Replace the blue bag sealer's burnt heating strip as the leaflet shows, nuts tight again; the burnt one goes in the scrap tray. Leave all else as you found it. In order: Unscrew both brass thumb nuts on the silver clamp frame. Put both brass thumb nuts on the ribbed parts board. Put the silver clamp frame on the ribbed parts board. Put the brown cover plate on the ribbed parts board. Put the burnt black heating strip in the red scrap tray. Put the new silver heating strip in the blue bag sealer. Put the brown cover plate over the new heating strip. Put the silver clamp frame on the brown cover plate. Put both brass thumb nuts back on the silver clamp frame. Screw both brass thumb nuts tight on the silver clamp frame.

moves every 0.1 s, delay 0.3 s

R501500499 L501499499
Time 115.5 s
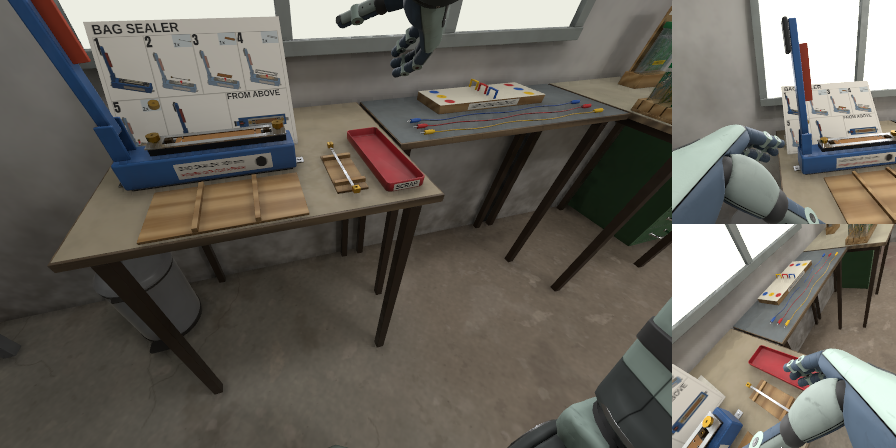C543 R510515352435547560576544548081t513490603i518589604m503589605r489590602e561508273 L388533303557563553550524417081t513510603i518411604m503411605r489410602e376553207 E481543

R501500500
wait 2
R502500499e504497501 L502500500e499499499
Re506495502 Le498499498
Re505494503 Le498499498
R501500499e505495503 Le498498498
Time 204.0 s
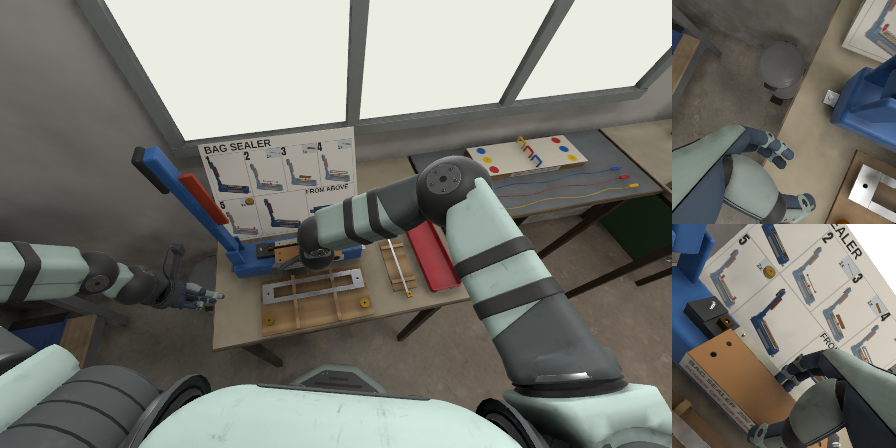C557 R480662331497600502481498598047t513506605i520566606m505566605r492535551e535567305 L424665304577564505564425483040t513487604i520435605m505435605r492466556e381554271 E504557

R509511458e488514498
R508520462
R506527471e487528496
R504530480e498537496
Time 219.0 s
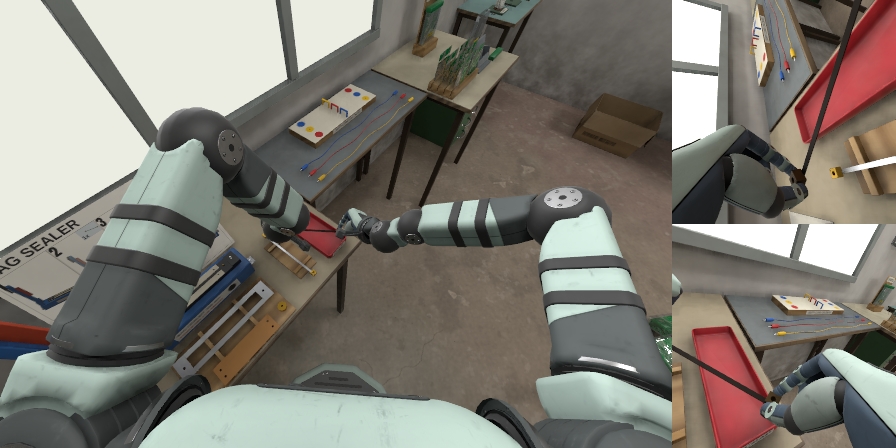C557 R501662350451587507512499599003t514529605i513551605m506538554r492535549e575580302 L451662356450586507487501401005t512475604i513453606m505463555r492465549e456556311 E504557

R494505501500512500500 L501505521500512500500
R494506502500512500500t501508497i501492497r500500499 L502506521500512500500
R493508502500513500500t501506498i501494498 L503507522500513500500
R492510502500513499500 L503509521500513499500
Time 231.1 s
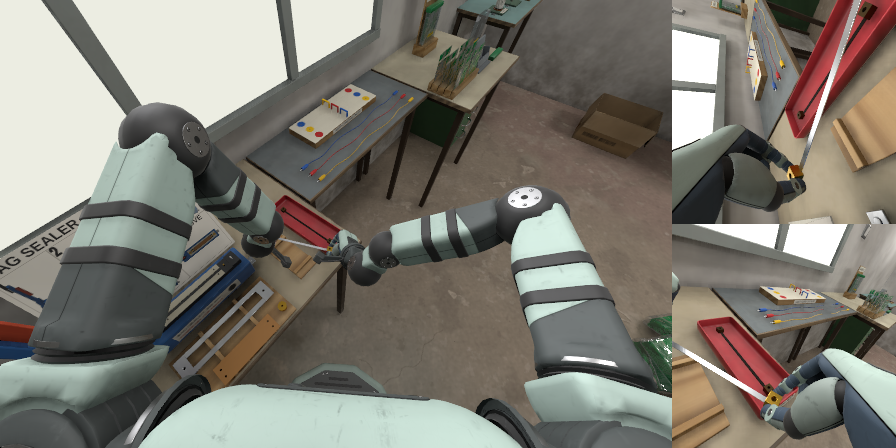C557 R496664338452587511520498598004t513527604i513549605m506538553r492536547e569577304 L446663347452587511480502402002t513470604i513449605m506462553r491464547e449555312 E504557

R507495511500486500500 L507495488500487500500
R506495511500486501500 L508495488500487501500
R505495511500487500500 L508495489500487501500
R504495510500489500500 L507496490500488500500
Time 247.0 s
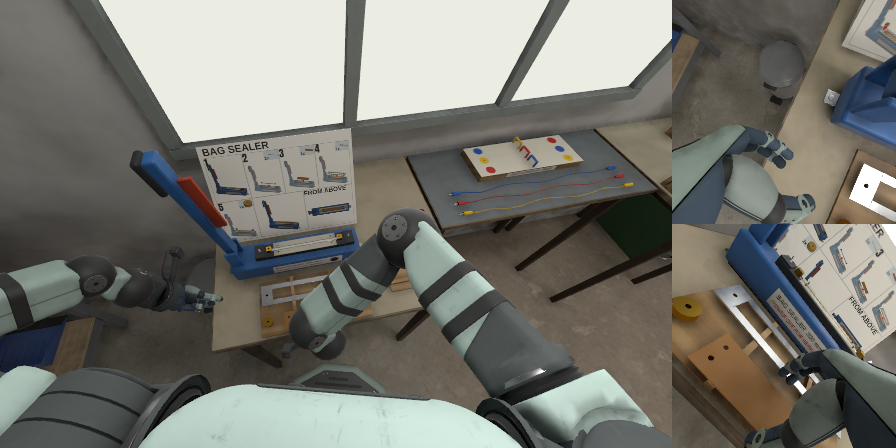C557 R486683299500600501482499598064t512501604i520578605m505578605r492534556e525590300 L422666303577564505564425484040t513487604i520435605m505434605r492466556e372571254 E504557

hold
hold
Rt500503500i500499500m500498500
Rt500506500i500496500m500495500
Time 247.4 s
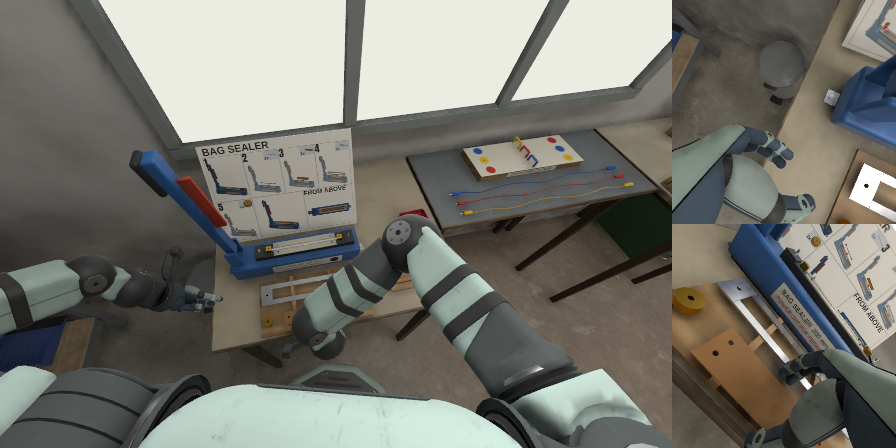C557 R486684299500600501482499598063t512502604i520578605m505578605r492534556e527593300 L422666303577564505564425484040t513487604i520435605m505434605r492466556e372571254 E504557

Ri500496500m500495500
Rt500506500i500496500m500495500
Rt500505500i500496500m500495500
Rt500505500i500496500m500495500
Rt500505500i500495500m500495500
Rt500499500i500496500m501500500
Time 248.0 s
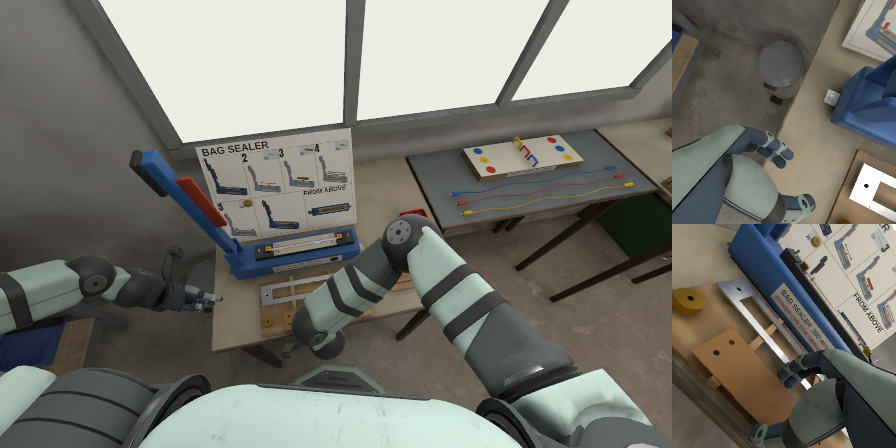C557 R486684299500600501482499598051t513509604i520573605m505572605r492534556e527592300 L422666303577564505564425484040t513487604i520435605m505434605r492466556e372571254 E504557

Rt500501500i501500500
Rt500505500i500499500m500498500r500500499
Rr500500497
hold
hold
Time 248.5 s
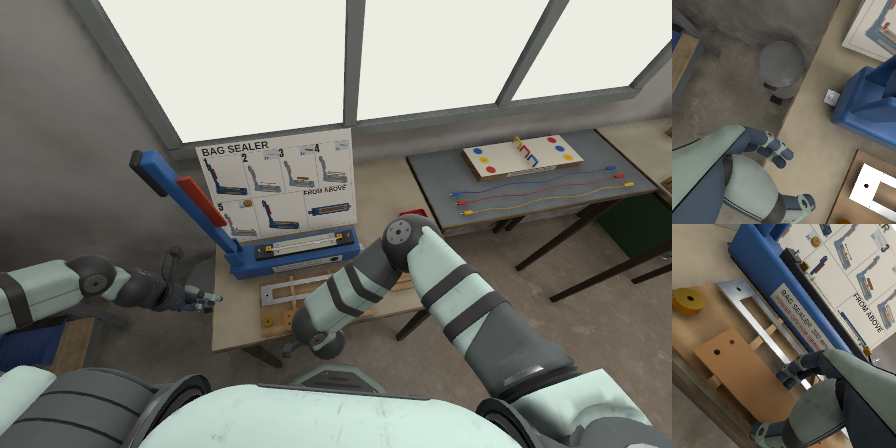C557 R486684299500600501482499598049t513509604i520570605m506570605r492534556e527592300 L422666303577564505564425484040t513487604i520435605m505434605r492466556e372571254 E504557

R501498499i500498500r500500498e503502500
R501497499e505504500
R501495499
R501493499
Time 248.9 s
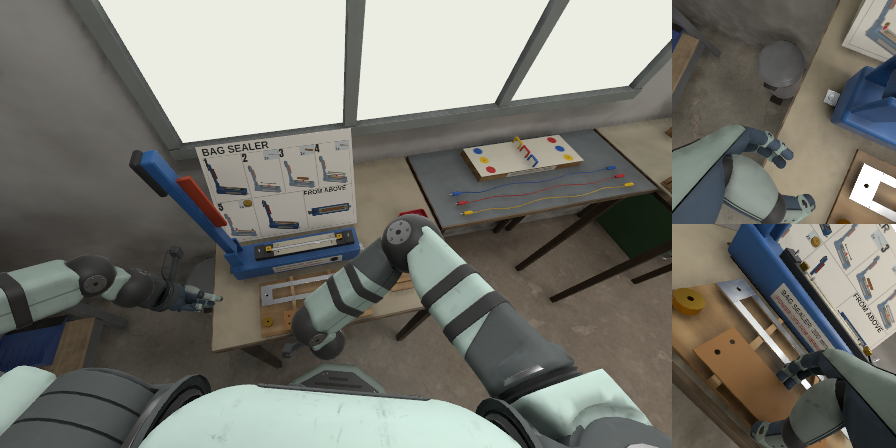C557 R486684299500600501482499598047t512510605i520570605m505570605r492534553e527593300 L422666303577564505564425484040t513487604i520435605m505434605r492466556e372571254 E504557

R501492499
R501492499
R501493499
R501495498
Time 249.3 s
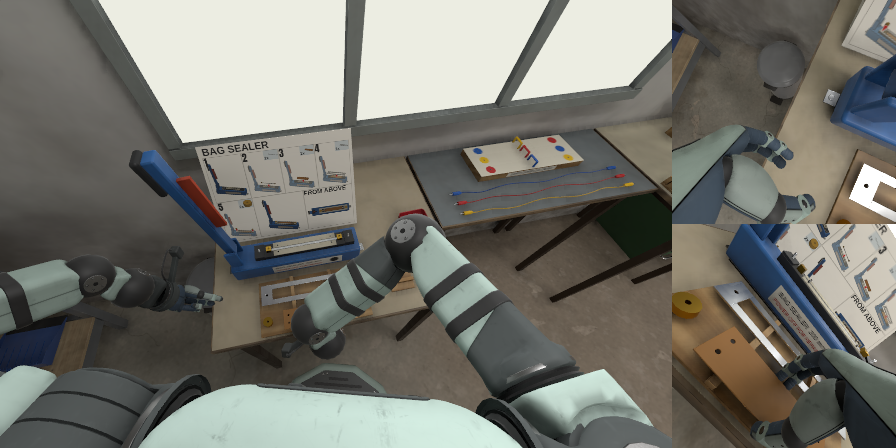C557 R486682299500600501482499598047t512510605i520570605m505570605r492534551e528592300 L422666303577564505564425484040t513487604i520435605m505434605r492466556e372571254 E504557

hold
R500499499
hold
hold
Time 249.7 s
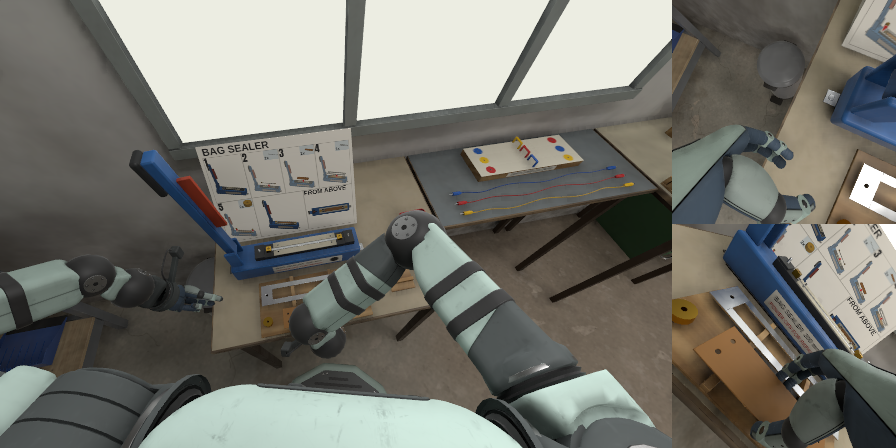C557 R486680299500600501482499598047t512510605i520570605m505570605r492534551e528591301 L422666303577564505564425484040t513487604i520435605m505434605r492466556e372571254 E504557

R500489502
R500479507
R499471512500499499500e501470506
R498467517e502463505
R495470525e510468507
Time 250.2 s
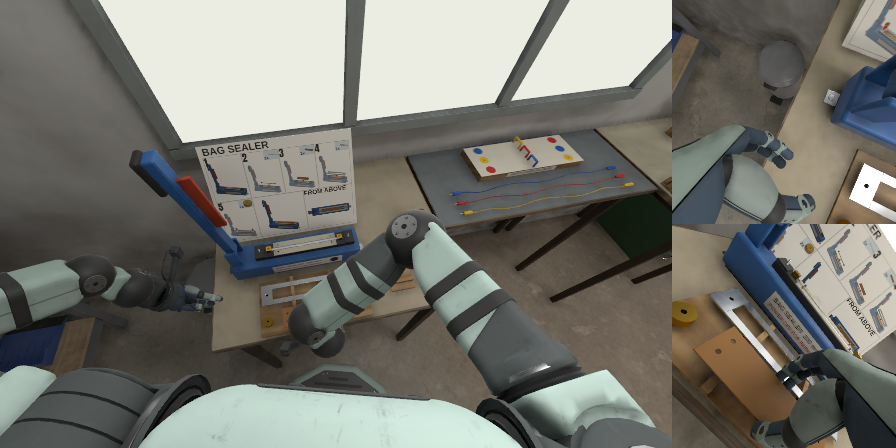C557 R485677300500600501482499598047t512510605i520570605m505570605r492534551e529588302 L422666303577564505564425484040t513487604i520435605m505434605r492466556e372571254 E504557

R494478533e516478505
R493488538500499500500e520493505
R492496541e517501504
R492501542e509501502
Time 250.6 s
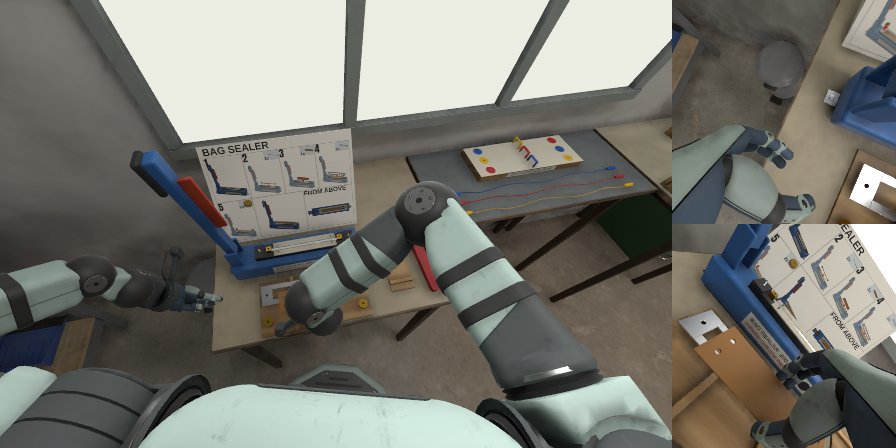C557 R483664310500600501481499598047t512510605i520570605m505570605r492534551e533574305 L422666303577564505564425484040t513487604i520435605m505434605r492466556e372571254 E504557

R492502540e502500501
R493502533e499503499
R495501526
R496501521
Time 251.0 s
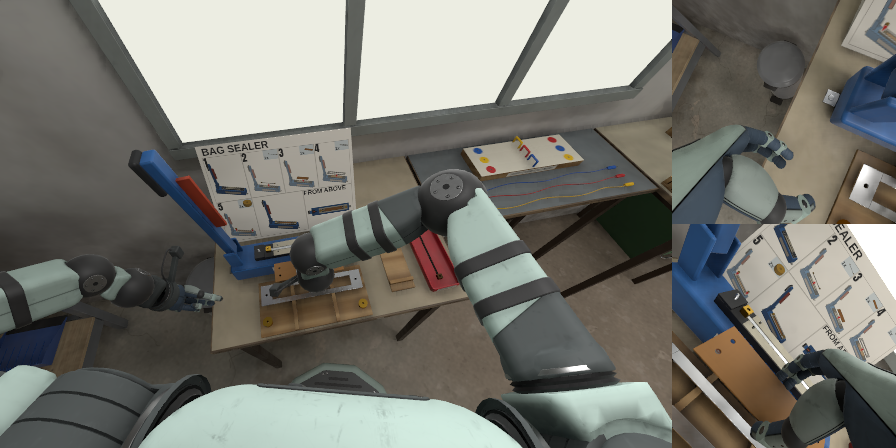C557 R480663328501600501480500598047t512510605i520570605m505570605r492534551e537575305 L422666303577564505564425484040t513487604i520435605m505434605r492466556e372571254 E504557

R497501516
R498500512
R499500508
R500500504
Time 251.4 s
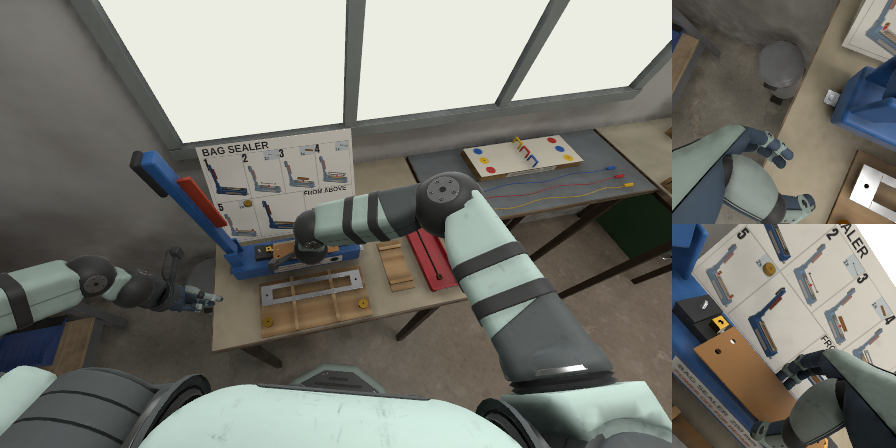C557 R477664340501600501480500598047t512510605i520570605m505570605r492534551e536576305 L422666303577564505564425484040t513487604i520435605m505434605r492466556e372571254 E504557

hold
hold
hold
R501502499501500499500
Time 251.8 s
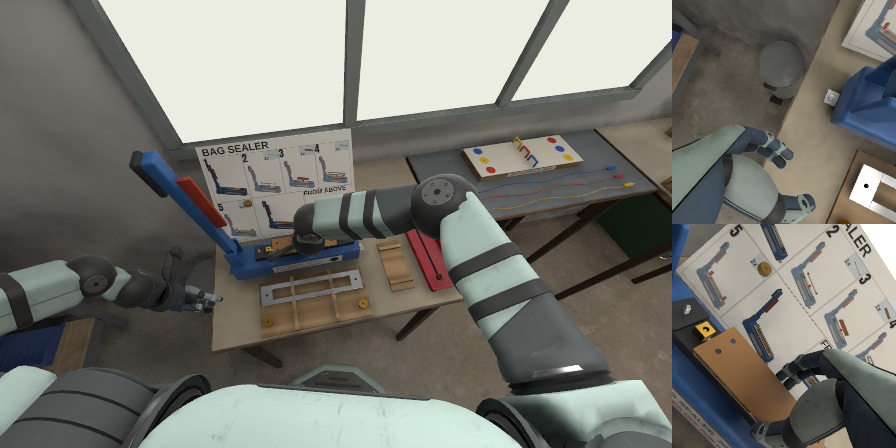C557 R477664343501600501480499598047t512510605i520570605m505570605r492534551e535576305 L422666303577564505564425484040t513487604i520435605m505434605r492466556e372571254 E504557

R501505499502500499500
R501505498
R501504498
R501503499
R501503499
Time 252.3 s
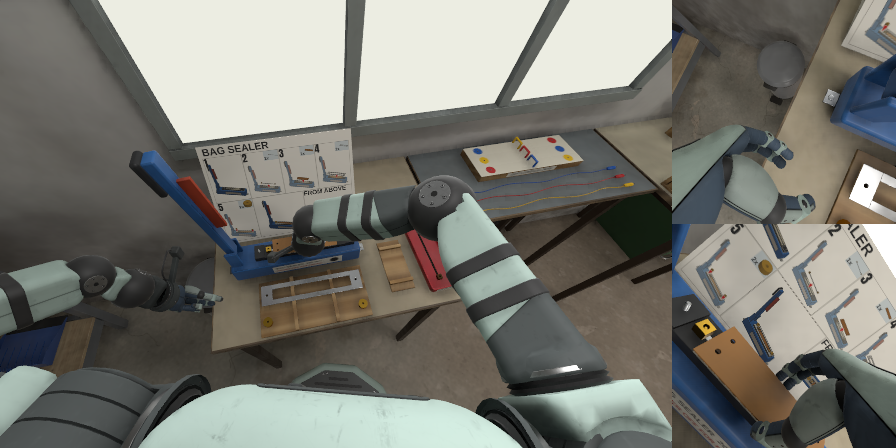C557 R477666343501600502480498598047t512510605i520570605m505570605r492534551e534577305 L422666303577564505564425484040t513487604i520435605m505434605r492466556e372571254 E504557

hold
hold
hold
Rt500502500i499499500m500499500e499501499 L504497501502504504500t500504500i500496500m500497500e501500505
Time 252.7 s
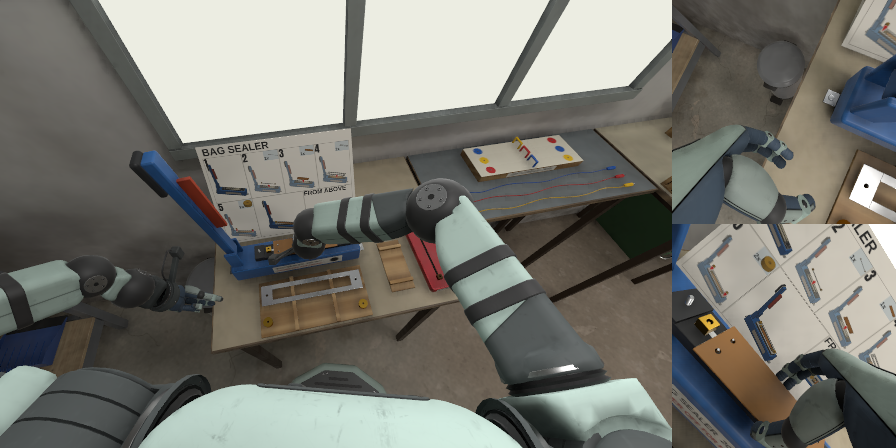C557 R477668343502600502480498598047t512510605i520570605m505570605r492534551e534578304 L422666303577564505564425484040t513487604i520435605m505434605r492466556e372571254 E504557

Rt501500500i500499500m500499500 L508494503504509507500e503493516
Rt500499500i500501500m500501500 L511494504505512508500
Rt500499500 L513494505506513508500t500504500i500496500m500496500
R501496499t500499500i500502500m500502500 L514495505506513509500i500498500m500497500
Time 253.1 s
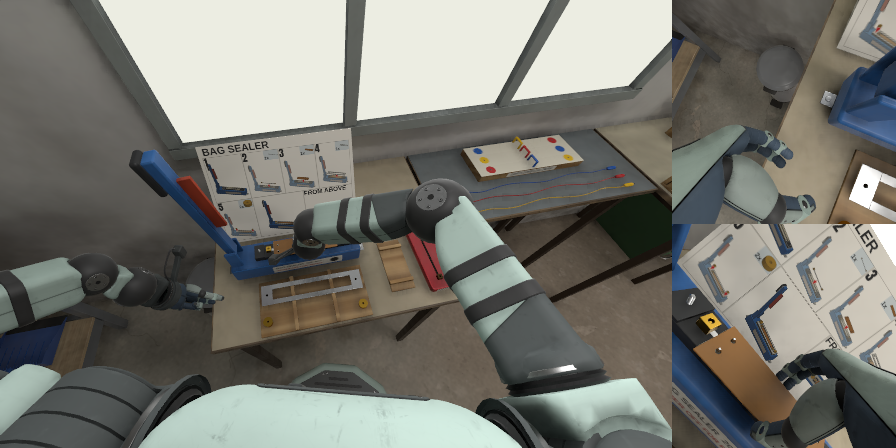C557 R477667343502600502480498598048t513510605i520570605m505570606r492534551e534578305 L424665304573568502567429477045t512489604i520432605m505432605r492466556e373570257 E504557

R501489498t500499500i500502500m500502500 L514496505506513510500t500505500i500495500m500495500
R506483496t500496500i500504500m500503500 L513497505506513510500t500502500i500499500m500498500
R514481493t500493500i500506500m500506500r500500502 L513498504506514509500t500504500i500496500m500496500
R526484488t500496500i500503500m500503500r500500503 L514499503506514509500t500502500i500498500m500498500
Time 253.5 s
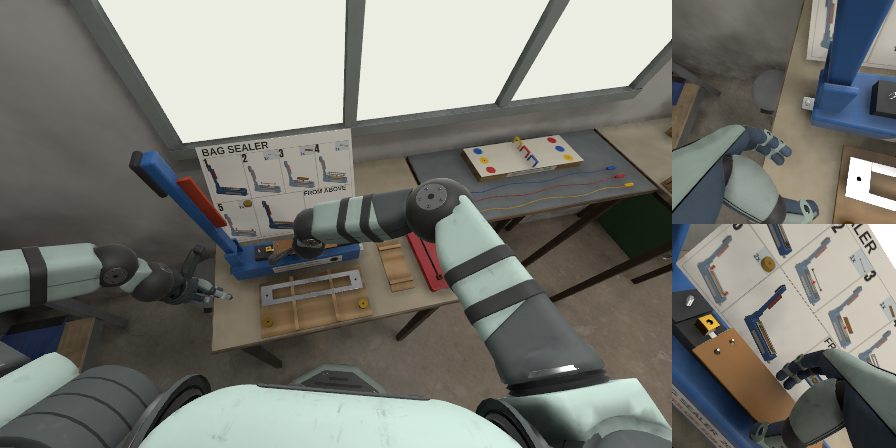C557 R477666343501600502480498598051t513508605i520572606m505572606r492534551e534577304 L429664306563578495569441458053t512493604i520428605m505428605r492466556e378562270 E504557

R537489482t500495500i500504500m500504500r500500503e534490506 L514500503506513510500t500505500i500495500m500495500
R545494478499501501500r500500502 L514501503506513510500t500502500i500498500m500499500
R548498477t500496500i500504500m500504500 L514502503506513509500t500504500i500496500m500496500
R546505477t500497500r500500501 L513503502506514509500t500502500i500499500m500499500
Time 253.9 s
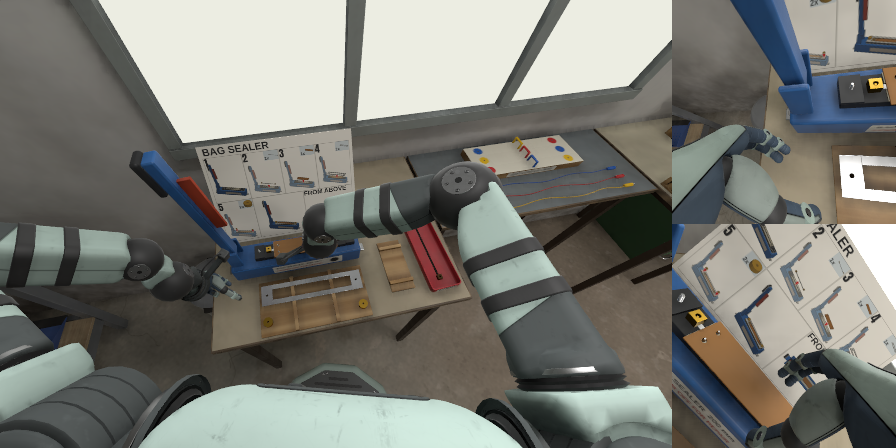C557 R487659338501600503480498598061t513503605i520577606m505576606r492534554e545570306 L434665308549587491566456439060t512497604i520424605m505424605r492466556e387559283 E504557

R540516476500500501500 L513505501506514510500t500503500i500497500m500497500
R529524480 L513506501506513510500
R517529486e514521499 L514507501506513509500m500498500
R508527490e506522499 L513507501506514509500
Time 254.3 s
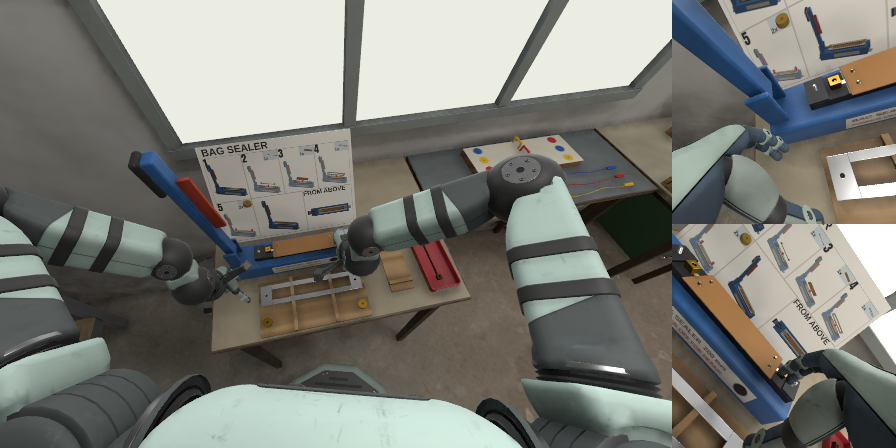C557 R506662328500600502481498598069t512499605i520580606m505580606r492534555e561569306 L439667309534594490556471423066t512500604i520421605m505421605r492466556e397559295 E504557

R503523493 L513508501506514510500
R501514496 L513508500506513510500
R501506497 L514508500506513510500
L513509500506514510500
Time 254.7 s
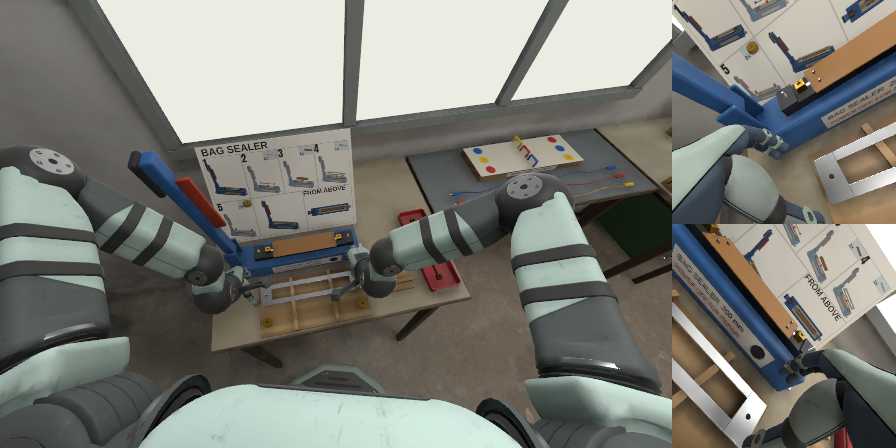C557 R510674324500600502481498598069t512498605i520581606m505580606r492534555e565577305 L444670310518598493542486410069t512502604i520420605m505420605r492466556e412564306 E504557

L513509500506514509500
L511506499504510507500
L506502499502504503500
L501500499501501501500
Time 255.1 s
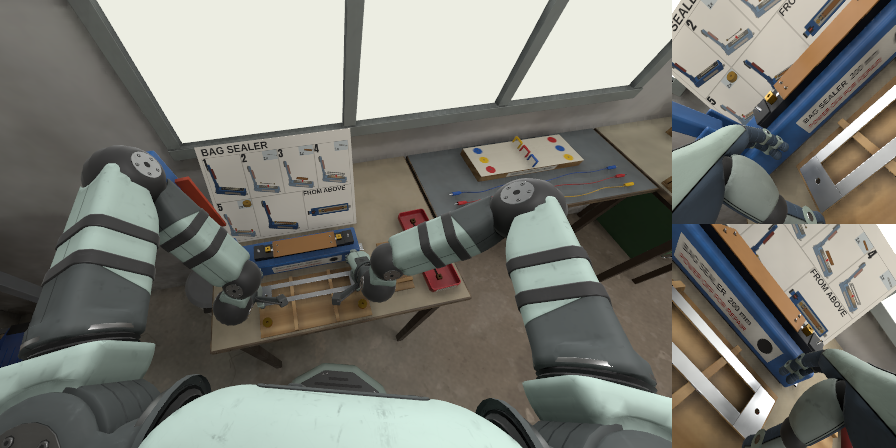C557 R510675323500600502481498598069t512498605i520581606m505580606r492534555e564578305 L449674311503600500523499403069t512502604i520420605m505420605r492466556e430572313 E504557

hold
hold
hold
R500508499 L502508499
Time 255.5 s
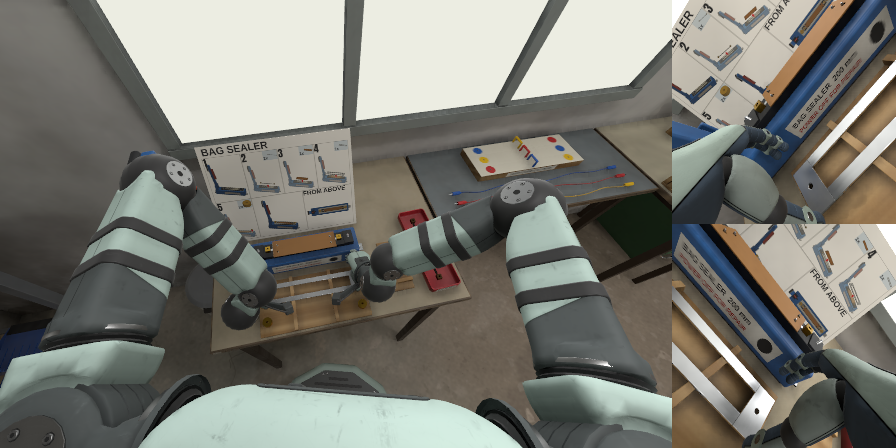C557 R511675323500600502481498598069t512498605i520581606m505580606r492534555e564578305 L450675311500600502519502402069t512502604i520420605m505420605r492466556e434575313 E504557

R500516500 L502516500
R500517500 L501516500
R500513500 L501513500
R500510499 L501510499500501500500e499505498
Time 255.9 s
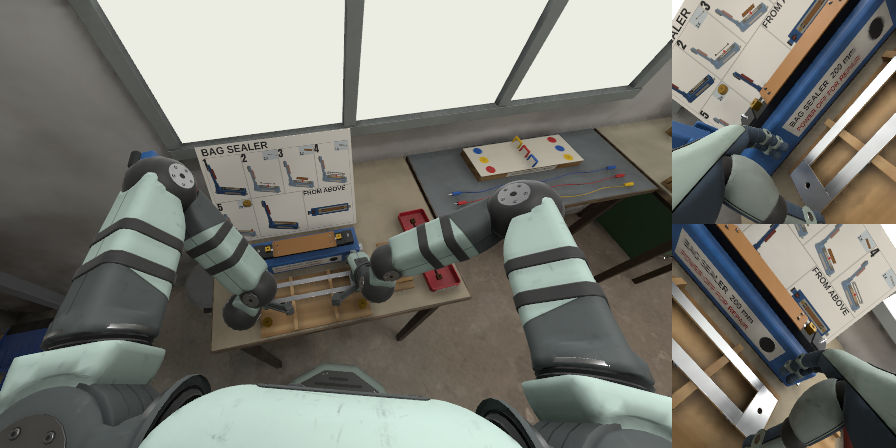C557 R510679324500600502481498598069t512498605i520581606m505580606r492534555e563581305 L451679312500600502519502402069t512502604i520420605m505420605r492466556e434577313 E504557

R500508498 L502507499e499504498
R500504499500501500500 Le501501500
L501500498
hold
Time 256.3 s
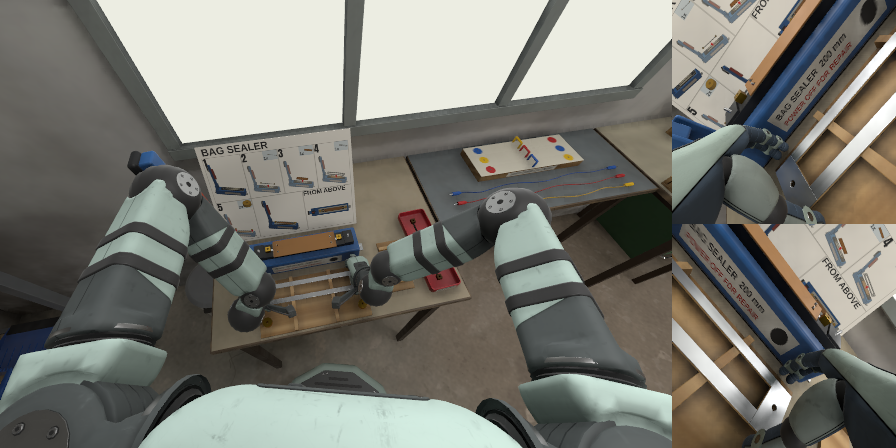C557 R510684324500600502481498598069t512498605i520581606m505580606r492534555e562584305 L451684312500600502519502402069t512502604i520420605m505420605r492466556e434580313 E504557

Rt500501500m500499500 Lt500497500i500502500m500502500
Rt500504500i500496500m500496500 Lt500494500i500506500m500505500
Lm500505500
Rt500504500i500496500m500495500 Lt500494500i500506500m500505500
Rt500504500i500496500m500495500 Lt500494500i500506500m500505500
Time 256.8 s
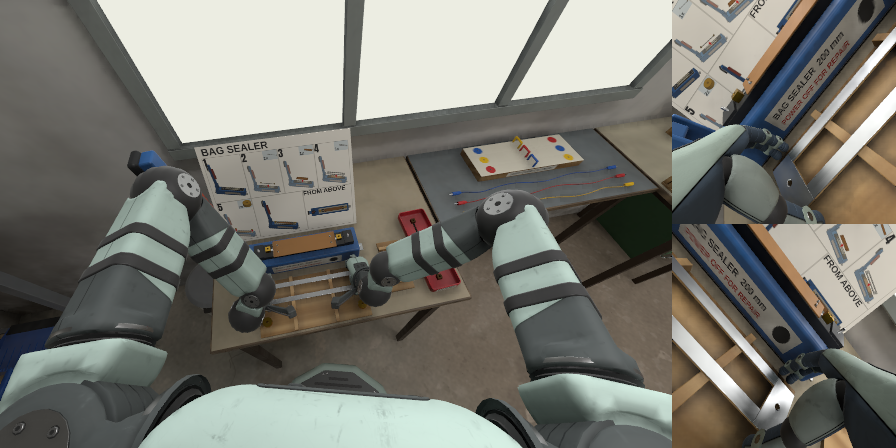C557 R510684324500600502481498598067t513500605i520580606m505579606r492534555e562584305 L451684312500600502518502402065t512499604i520422605m505422605r492466556e434580313 E504557

Rt500504500i500496500m500495500 Lt500494500i500505500m500505500
Rt500504500i500496500m500495500 Lt500499500i500501500m500505500
Rt500504500i500496500m500495500 Lt500499500m500501500
Rt500499500i500496500m500500499 Lt500494500i500503500m500501500r500500499
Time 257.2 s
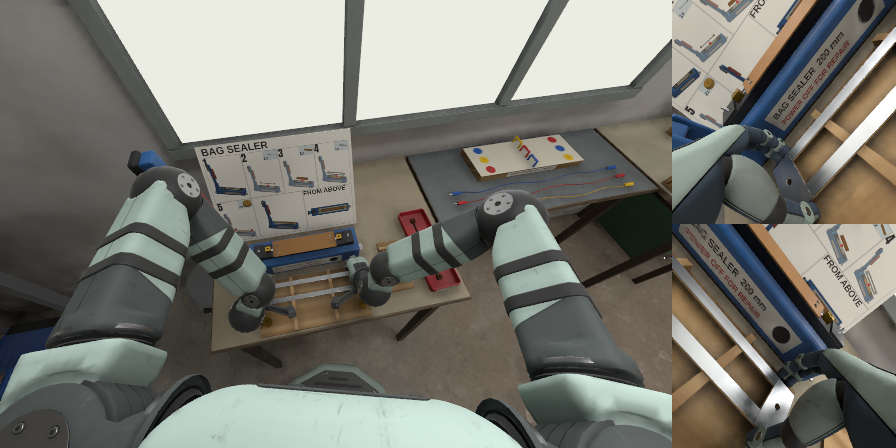C557 R510684324500600502481498598057t513504605i520574606m505573606r492534555e562584305 L451684312500600502519502402054t512494604i520428605m505428605r492466556e434580313 E504557

Ri500496500 Lt501489500i500505500m500503500r500500497
Rt500503500i500501500m500498500
Rt500509500i500499500m500496500r500500499 Li500505500m500504500
Rt500511500i500498500m500495500r500500497 Lm500505499r500500498
Lr500500498
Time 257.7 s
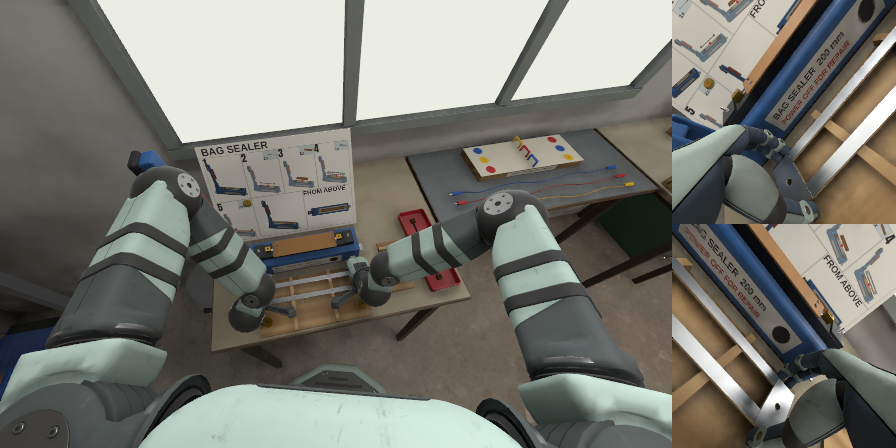C557 R510684324500600502481498598054t513504605i520571606m505571605r492534555e562584305 L451684312500600502519502402052t512493604i520428605m505428605r492466553e434580313 E504557

Ri500496500m500495499 Lr500500498
Rm500494499r500500498
Rr500500498 Lm500504500r500500498
hold
Rt501509500r500500498
Lr500499498
R499500498
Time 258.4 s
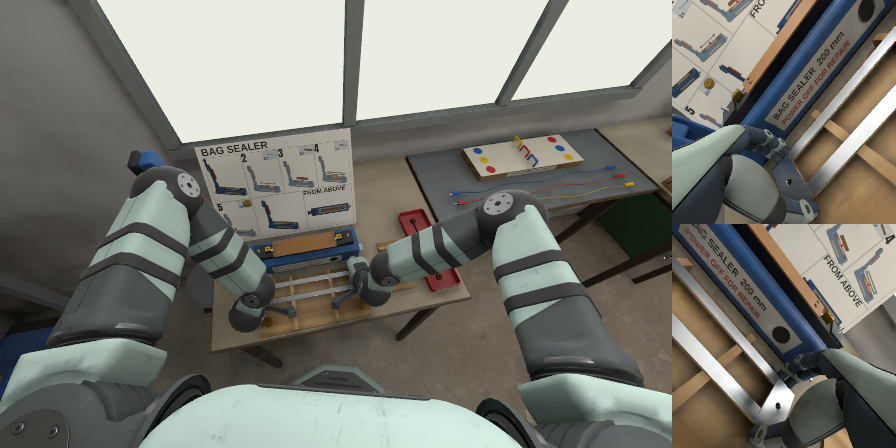C557 R510684324500600502481498598052t512506605i520571606m505570605r492534550e562584305 L451684312500600502519502402052t513493604i520429605m506428605r492466549e434580313 E504557

Rr500501498
hold
R500499499 Lt500490500r500499499
hold
R500499499r500501499
R500497499 L501497499
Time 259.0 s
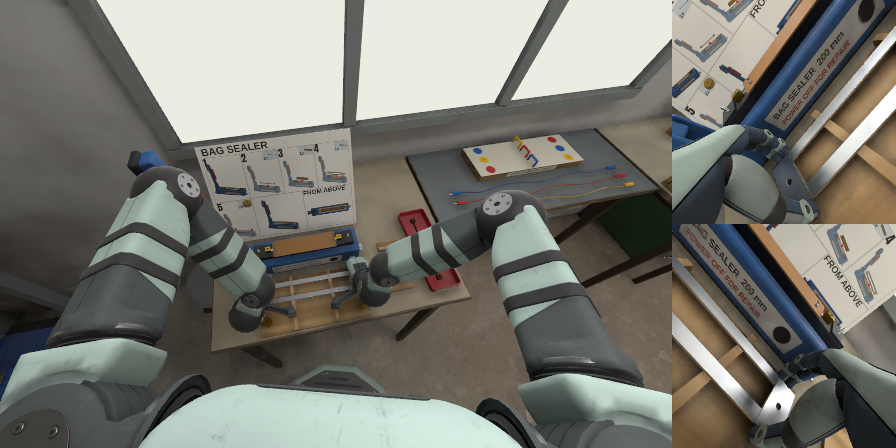C557 R510684324500600502481498598052t512506605i520571606m505570605r492535548e561584305 L451684312500600502519502402052t512493605i520429605m506428605r492465547e434580313 E504557

R500495499 L501495499
R500493499 L501493499
R500492499 L501492499
R500491499 L501491498
R500493499 L501493498
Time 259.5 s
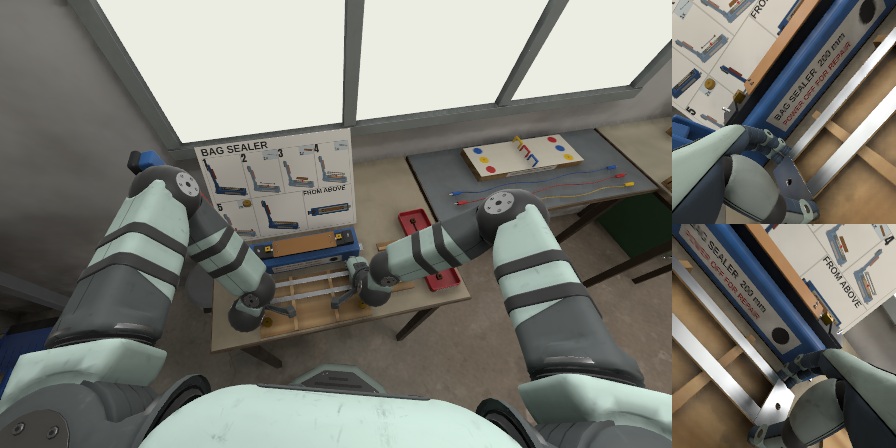C557 R510683323500600502481498598052t513506605i520571606m505570605r492536547e562583305 L451683312500600501518501402052t512493605i520429605m506428606r492464547e434579313 E504557

hold
hold
R500499499
hold
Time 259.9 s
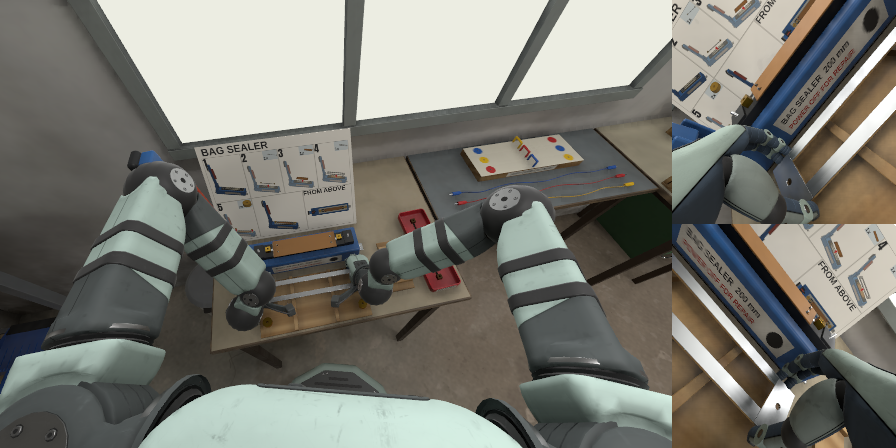C557 R510680323500600502481498598052t513506605i520571606m505570605r492536547e562582305 L451680312500600502519502402052t512493605i520429605m506428606r492464547e433578313 E504557

R500495499 L501494499
R500487500500499500500 L501487499
R500479500 L501479499
R500472500 L501472500500499500500t502491499i499506500
R499468505500499500500e507480499 L499468505
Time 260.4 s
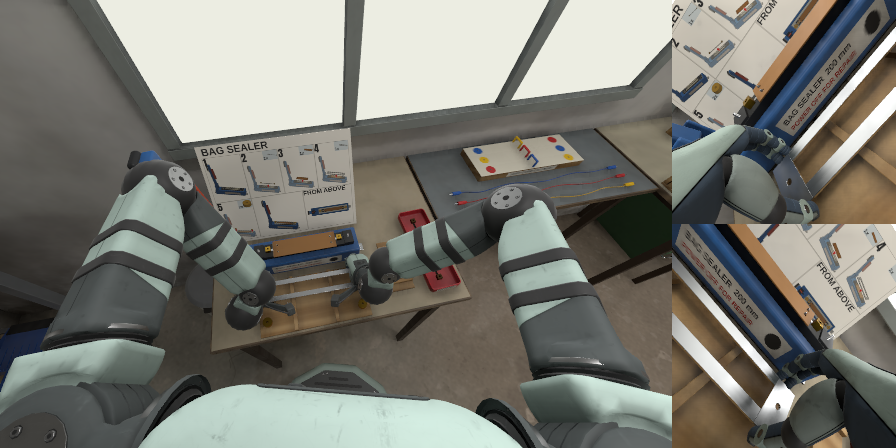C557 R510678324500600502481498598052t513506605i520571606m505570605r492536547e563580305 L451678312500600502518502402052t512493605i520429605m506428606r492464547e433576313 E504557

R497466513e506478499 L498466513500499500500
R495473523 L496473521e469467489
R493486533 L494486530500499500500e462480486
R492496536 L493497533
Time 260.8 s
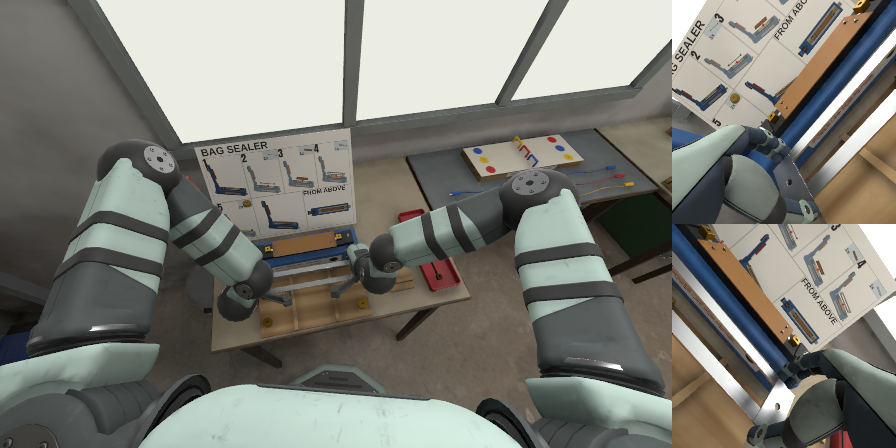C557 R509665327500600502480498598052t513506605i520571606m505570605r492536547e565571305 L450665315500600502520502402052t512493604i520429605m506429606r492464547e429564312 E504557

R494500531 L494501530
R496502524 L496501524
R497502518 L497500518
R498501513 L498500513
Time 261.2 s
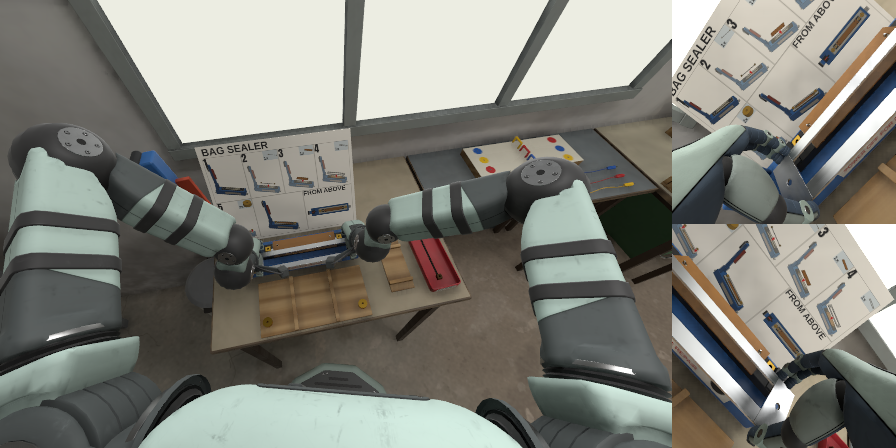C557 R507662341500600501480499598052t513506605i520571606m505570605r492536547e564569305 L448662329500600501521501402052t513493604i520429605m506429606r492464547e417558306 E504557

R498500510 L499500510
R499499507 L499500506
hold
hold
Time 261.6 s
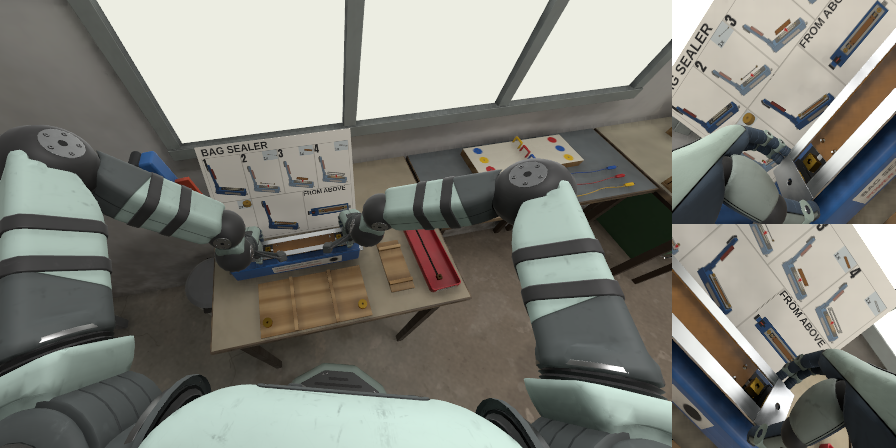C557 R505663349500600501480499598052t513506605i520571606m505570605r492536547e561570306 L446662336500600501520501402052t513493604i520429605m506429606r492464547e414557306 E504557

hold
hold
L501499499
R501499499
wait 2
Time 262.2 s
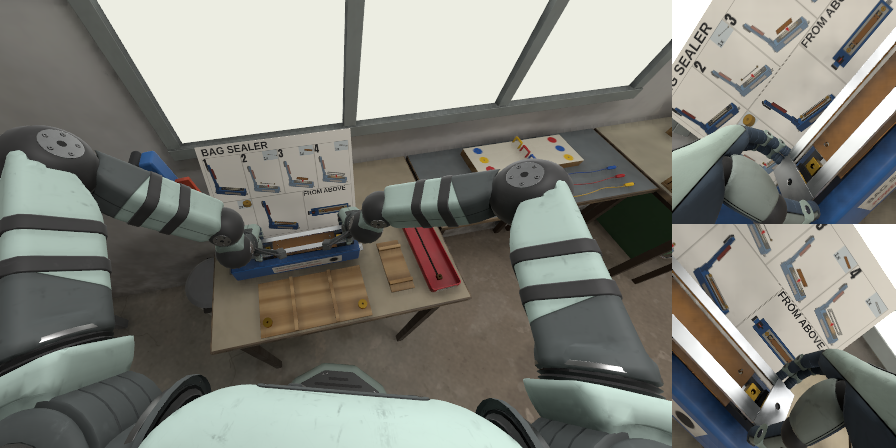C557 R505663349500600501480499598052t513506605i520571606m505570605r492536547e561570306 L446663337500600501521501402052t513493604i520429605m506429606r492464547e414558305 E504557

R501501498 L501501499
R502503497 L501503499
R501503498 L501503499t500490500i500505500
R501503499 L501502499
R501503499 L500502499
R501502498 L500502499
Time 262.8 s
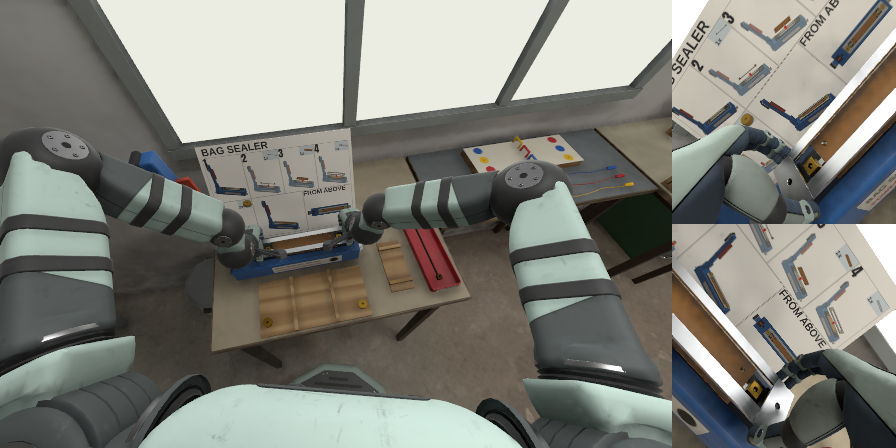C557 R506664349500600501480498598052t513506605i520571606m505570605r492536547e561571306 L446664337500600501520501402052t513493604i520429605m506429606r492464547e414559306 E504557

R501501498
L501500499
hold
hold
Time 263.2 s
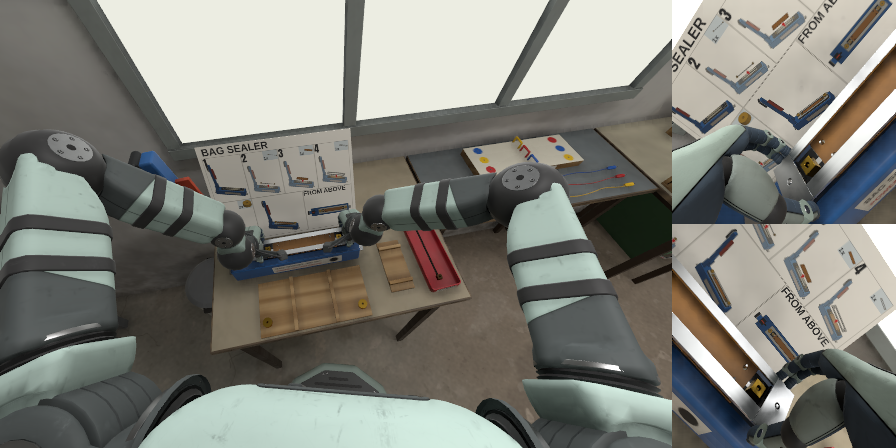C557 R506665349500600502480498598052t513506605i520571606m505570605r492536547e560572306 L446665337500600501521501402052t512493605i520429605m506428606r492464547e414559306 E504557

R501501499 L501500499
R501502499 L501501498
R500502499 L500502498
R500502499 L500502499
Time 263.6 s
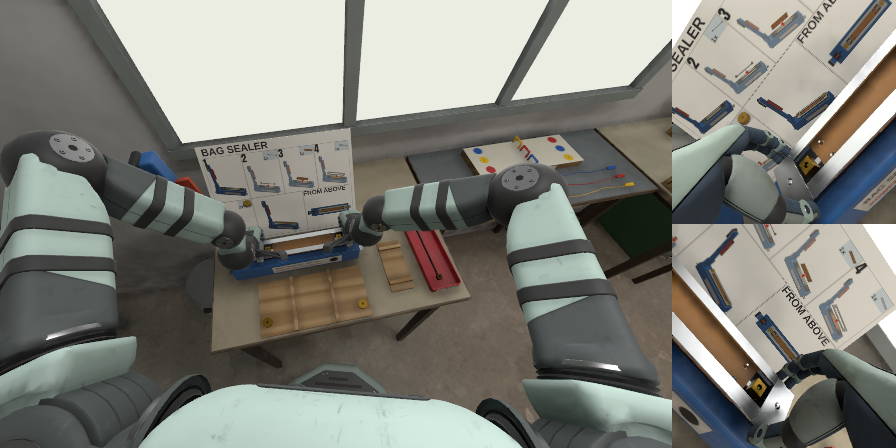C557 R506666349500600502480498598052t513506605i520571606m505570605r492536547e560572306 L446665337500600501521501402052t512493605i520429605m506428606r492464547e415560306 E504557

hold
L501499499
hold
hold
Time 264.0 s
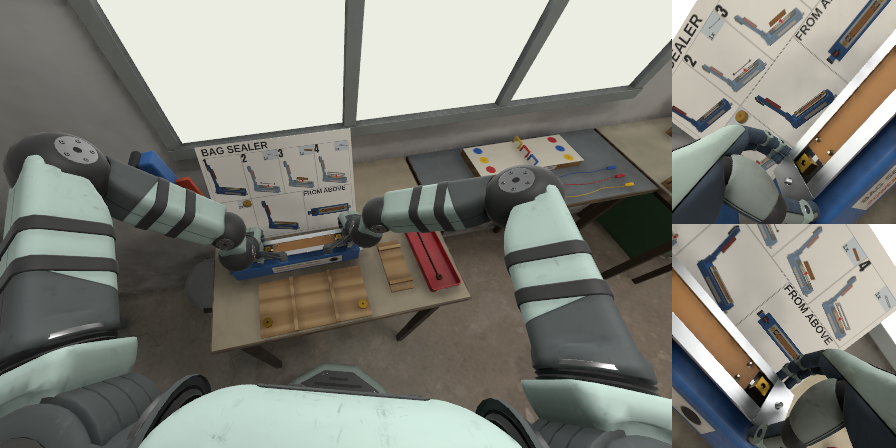C557 R506667349500600502480498598054t513505605i520571606m505571605r492536547e560573306 L446667337500600501521501402054t512494605i520428606m506428606r492464547e415561306 E504557

R501499499t500504500i499498500m500497500 Lt501495500i500503500m500502500
Rt501500500i500500501m500499500 Lt500499500i500500501m500501500
Rt500499500i500501500m500501500 Lt500501500i500499500m500499500
hold
Rt500499500i500501500m500501500 Lt500501500i500499500m500499500
Rt500499500i500502500m500501500 Lt500501500i500498500m500498500
Rt500495500i500505500m500505500 Lt500505500i500495500m500495500
Rt499493500i500508500m500509500r500499504 Lt500507500i500493500m500493500r500501504
Rt499495500
Rr500499504 Lr500501504
Ri500501499r500499504 Lr500501505
Rr500499504
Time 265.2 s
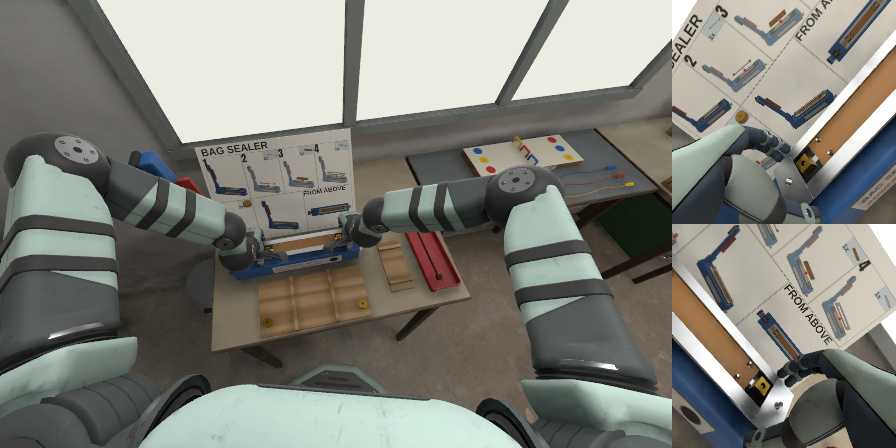C557 R506667349500600502480498598067t513498605i520579606m506578605r492535549e560573306 L446667337500600501521501402066t512500605i520421606m506421606r492465549e415561307 E504557

Lr500501503
Rr500500502 Lr500500502
R501496498 L501496499
R501490498500499500500 L501490498
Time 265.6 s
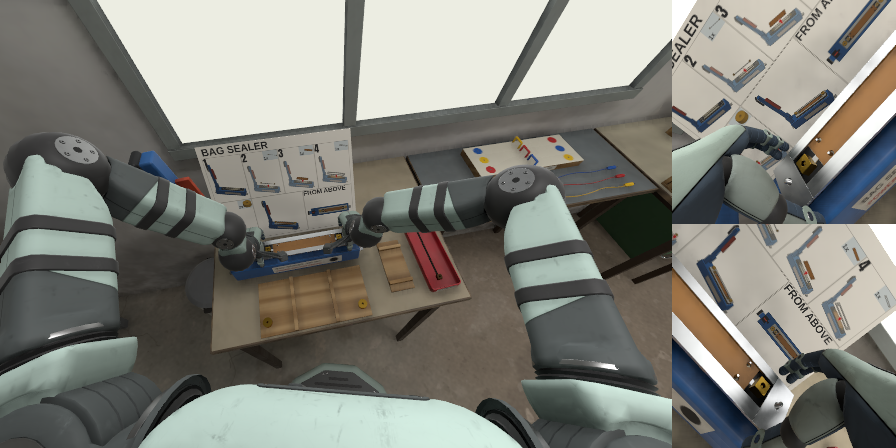C557 R506667349500600502480498598071t513497605i520580605m506581605r492534554e560573306 L446667337500600501521501402070t512502604i520420606m506420606r492466554e415561307 E504557

R502485494t500502500i500498500m500498500 L502486494500497500500t501498500i500502500m499501500
R503484487500498500500t500503501i499497501e510491498 L502484487500492500500t501495501i499501500m499502500r500500499
R505486481500496500500t500500499i500498500m500499500 L503486480500488500500t500499500i500499500m500501500r499500500
R507491476500495500500t500502500i500497500m500497500 L505491476500485500500t500497500i500502500m500503500r499500500
